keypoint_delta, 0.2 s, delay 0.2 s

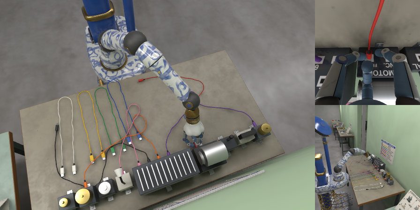R 205 1042 245, 18 82 -55, 95 -29 -11, 25, tips 0 -12 142, 25 15 147, 18 -10 95. Base. Camera 1086, 2 92 40, 100 -2 0

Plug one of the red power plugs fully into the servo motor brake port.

R495501515503502506495506508t500500500i500500500m500501500
